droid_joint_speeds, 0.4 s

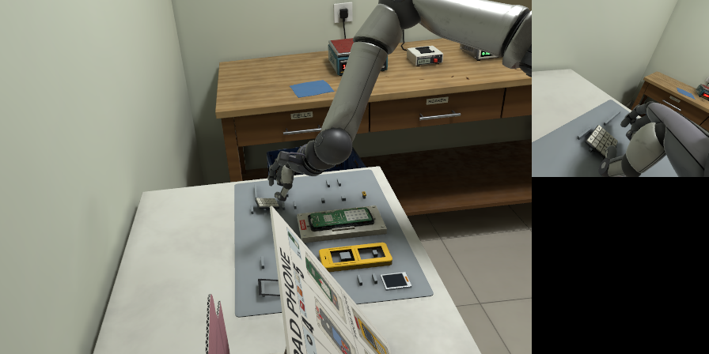R joints 120 52 18 104 41 61 -7, 515 -394 859, 51 -5 -86, 2 -100 7, 22, tips 14 15 91, 14 63 91, 5 37 62, -8 34 55. Torso joints 779. Base. Camera 696 491 1418, -16 -85 -50, -97 24 -9

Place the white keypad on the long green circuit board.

[-0.01, 0.03, 0.03, 0.01, -0.01, 0.02, -0.02, 0.73, 0.000, 0.000, 0.000, 0.000, 0.000, 0.000, 0.000, 0.000, 0.000, 0.000, 0.000, 0.000, -0.003, 0.000, 0.000, 0.000]
